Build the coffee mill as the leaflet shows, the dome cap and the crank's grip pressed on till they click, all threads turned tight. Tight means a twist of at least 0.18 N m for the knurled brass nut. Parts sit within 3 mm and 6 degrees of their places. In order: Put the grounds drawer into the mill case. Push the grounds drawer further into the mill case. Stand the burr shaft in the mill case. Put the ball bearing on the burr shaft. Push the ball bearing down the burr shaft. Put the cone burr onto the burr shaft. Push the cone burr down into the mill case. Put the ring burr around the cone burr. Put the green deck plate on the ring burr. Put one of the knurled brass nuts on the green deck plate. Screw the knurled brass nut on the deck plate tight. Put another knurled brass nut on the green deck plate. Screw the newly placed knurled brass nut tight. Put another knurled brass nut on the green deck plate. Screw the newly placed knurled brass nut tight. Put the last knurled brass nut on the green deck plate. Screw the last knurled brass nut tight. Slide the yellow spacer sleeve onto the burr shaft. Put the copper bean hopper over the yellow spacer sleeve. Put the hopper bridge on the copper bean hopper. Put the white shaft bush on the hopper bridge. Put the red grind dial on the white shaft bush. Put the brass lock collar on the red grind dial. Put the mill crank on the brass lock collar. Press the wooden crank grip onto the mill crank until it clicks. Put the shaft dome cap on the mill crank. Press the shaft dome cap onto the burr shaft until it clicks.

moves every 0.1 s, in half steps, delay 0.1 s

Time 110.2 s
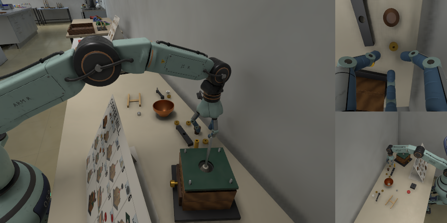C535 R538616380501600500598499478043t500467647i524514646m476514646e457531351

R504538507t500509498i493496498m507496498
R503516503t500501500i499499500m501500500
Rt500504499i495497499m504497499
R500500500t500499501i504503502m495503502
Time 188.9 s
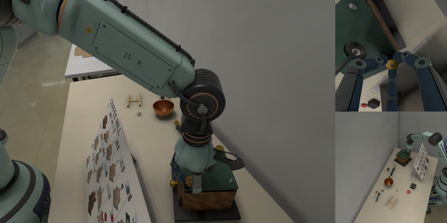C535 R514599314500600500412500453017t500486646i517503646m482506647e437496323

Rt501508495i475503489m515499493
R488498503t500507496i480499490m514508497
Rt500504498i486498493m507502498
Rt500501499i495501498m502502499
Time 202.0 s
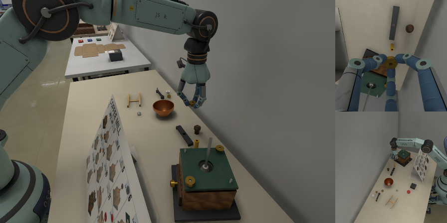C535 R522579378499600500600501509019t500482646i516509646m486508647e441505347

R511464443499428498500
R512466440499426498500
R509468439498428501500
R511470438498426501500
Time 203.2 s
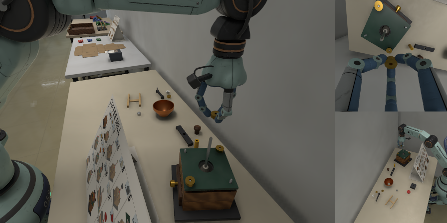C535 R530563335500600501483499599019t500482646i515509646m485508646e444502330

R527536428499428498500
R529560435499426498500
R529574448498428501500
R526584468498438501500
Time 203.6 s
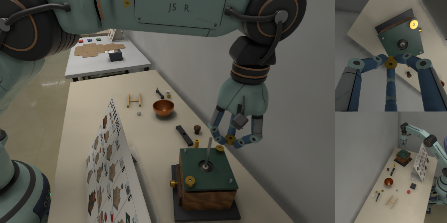C535 R536570319500600501434499575019t500482646i515509646m485508646e449508323

R519580486499450498500
R509562495499466498500
R501542498499478498500
R500520500
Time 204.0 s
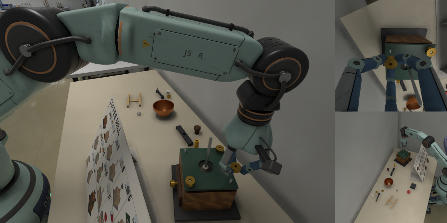C535 R540587314499600500410499544019t500482646i515509646m485508646e454515321

R500506500500498500500
R501500502500500500500
hold
R500500500
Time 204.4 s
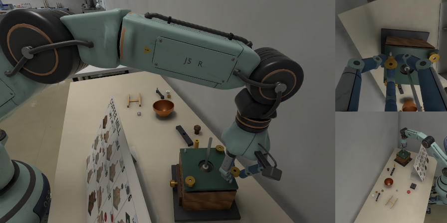C535 R540590314500600500409500540019t500482646i515509646m485508646e454515321

R501514502t500511495i489491493m512492493
R501528504
R501528502
R500522500500498500500
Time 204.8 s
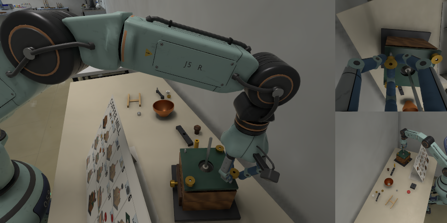C535 R540593315500600500409500540019t500482646i516508646m485508646e454516321

R500518500
R500514500
hold
R500502500
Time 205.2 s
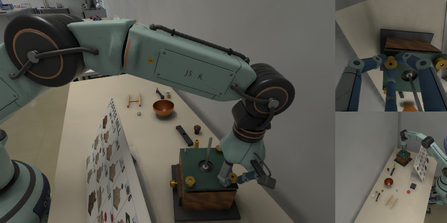C535 R540597315500600500408500540019t500482646i516508646m485508646e455517321

hold
hold
R500504500
R499508502500508500500
R499506502500546500500
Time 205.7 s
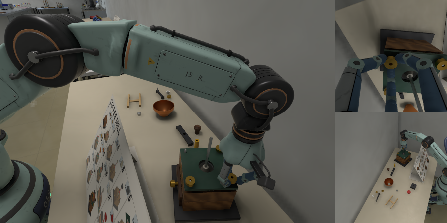C535 R540598315500600500408500540019t500482646i516508646m485508646e455517321

R500502500500586500500
R502502499500604500500i488493494m510491494
R502502499501608502500
R500502500501608502500
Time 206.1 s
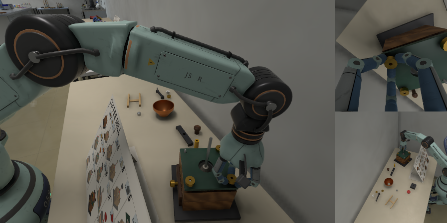C535 R540598315500600500441500581019t500482646i516507646m486509646e455517321

R500502500500610500500
R500502500500608500500
R500502500500610500500
R500502500500608500500
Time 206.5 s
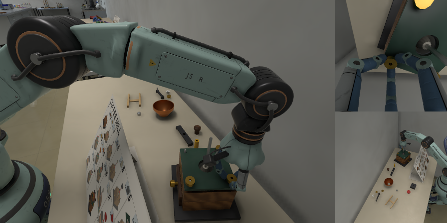C535 R540598315500600500509500600019t500482646i516508646m486508646e456518321

R500502500500608500500
R500502500500608500500
R500502500502608499500
R500502500502608499500
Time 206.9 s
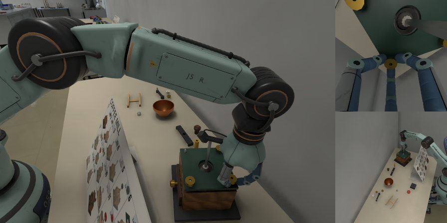C535 R540598315499600500585501552019t500482646i516508646m485508646e456518321

R500502500500608500500
R498502501500606500500
R498502501500610500500
R498502501500610500500i488493494m511490494
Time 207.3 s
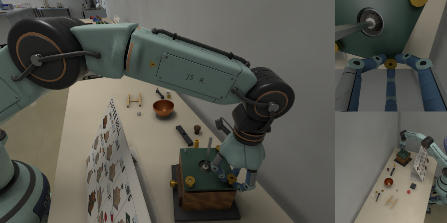C535 R540598315500600500597500474019t500482646i515508646m485508646e456518321

R498502501500610500500
R498502501500608500500
R498502501500608500500
R498502501500610500500
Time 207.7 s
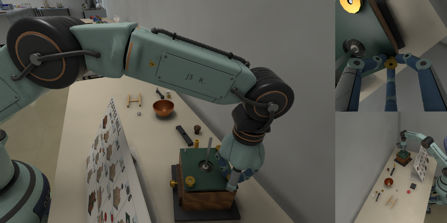C535 R540598314499600500547500412019t500482646i515509646m485508646e455518321

R498502501500610500500
R499502502500606500500
R501502502500610500500
R501502502499610498500
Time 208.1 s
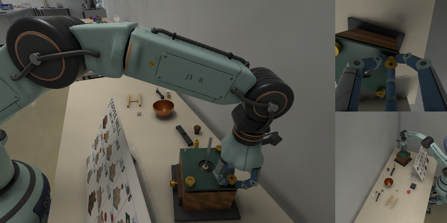C535 R540598315499600500468500405019t500482646i516509646m485508646e455517321

R501502502499610498500t500508496i491494495m508492495
R501502502500610500500t500503499i497498499m503497499
R501502502500594500500t500499500i501500500m499501500
R500502500500516500500t500497500i502502500m497502500
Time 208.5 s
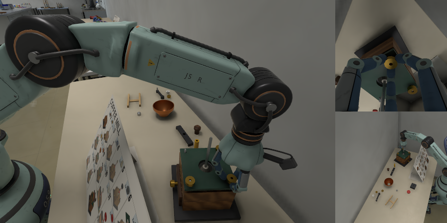C535 R540598315500600500409500459020t500482646i516508646m485508646e455517321

R500502500500434500500t500496500i503502500m497501500
R500500500500396500500
R500498500500390500500t500499500
R501498498500390500500i501501500m497501500
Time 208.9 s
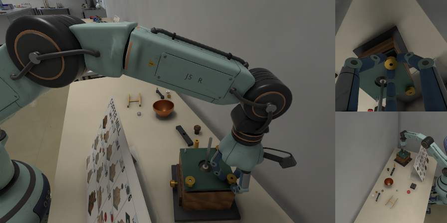C535 R540599315500600500423500436027t500478646i519511647m482510647e455517321

R501500498500390500500
R502500499500392500500t500499500m498501500
R500500500500390500500m499501500
R500500500500388500500
